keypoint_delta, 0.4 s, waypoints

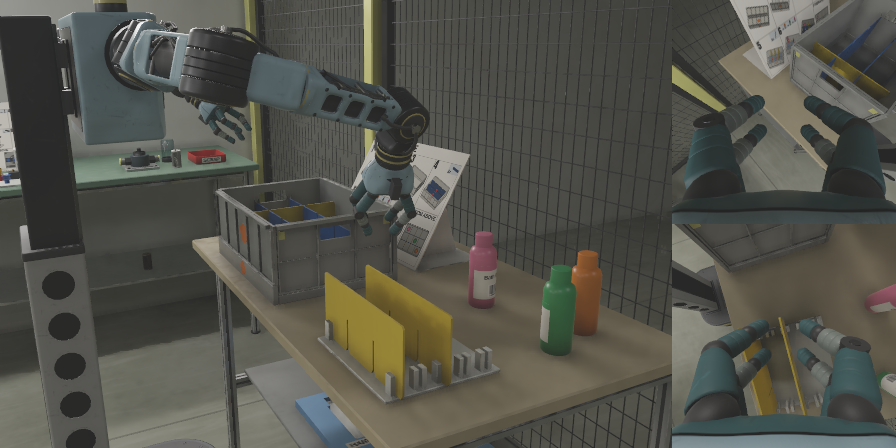R 70 314 1123, -14 90 42, 98 6 20, 30, tips 19 -23 131, 19 23 131, -19 23 131, -19 -23 131. L -279 251 1856, 73 64 -25, -32 0 -95, 40, tips 19 28 131, 19 -28 131, -19 -28 131, -19 28 131. Base. Camera 525, -1 27 96, 100 2 0

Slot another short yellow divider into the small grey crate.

R544518411480495494482490519i500501500m500500500r500499500 L500500500499500495502500504t500501500i500500500m500500500r500501500 B500500500
